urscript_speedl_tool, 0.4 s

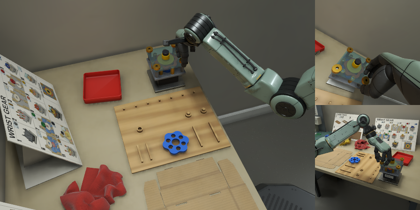R 81 819 900, 0 100 0, -9 0 100, 33, tips 20 30 149, 31 82 150, 8 82 150, -13 48 80. Base. Camera 1786, -1 77 63, 100 2 0

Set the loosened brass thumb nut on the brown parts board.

speedl(in_tool([-0.001, -0.002, 0.002, 0.00, 0.00, 0.00]), a=5)
rq_move(189)
set_thumb([-0.002, 0.004, 0.000])
set_index([-0.002, -0.003, 0.000])
set_middle([0.000, -0.010, -0.003])
set_ring([0.000, 0.000, 0.000])
set_base([0.000, 0.000, 0.000])
